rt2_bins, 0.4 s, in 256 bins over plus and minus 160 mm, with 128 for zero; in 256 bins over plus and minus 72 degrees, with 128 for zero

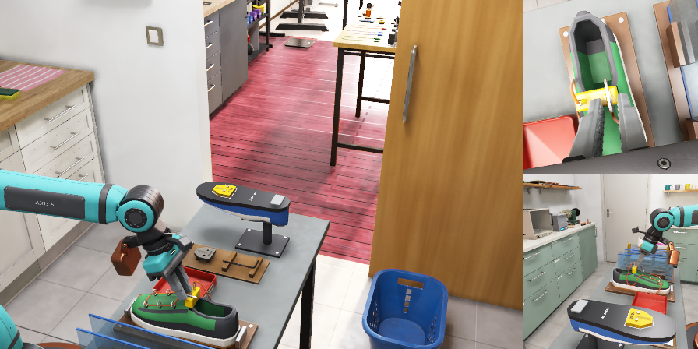R 499 186 991, 38 7 -92, 18 -98 0, 16. Camera 1139 -560 1851, -44 75 -50, 86 50 0

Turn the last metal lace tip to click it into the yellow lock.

0 128 128 128 128 127 128 255
